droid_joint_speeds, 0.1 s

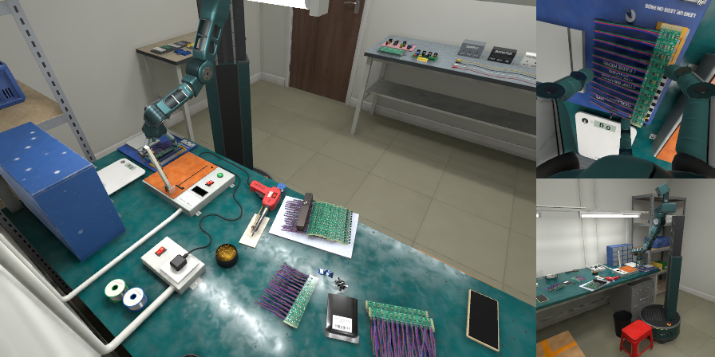R joints 47 23 54 -48 -96 -68, 256 -350 810, -18 -8 -98, 89 40 -20, 115, tips 0 -60 153, 61 35 153, -59 34 154. Torso joints 781. Base. Camera 1396 -67 1560, -74 14 -66, 19 98 0

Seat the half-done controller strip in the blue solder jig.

[-0.01, 0.02, -0.10, 0.01, 0.05, 0.07, 0.32, 0.000, 0.000, 0.000, 0.000, 0.000, 0.000, 0.000, 0.000, 0.000, 0.000, 0.000, 0.000, 0.00]
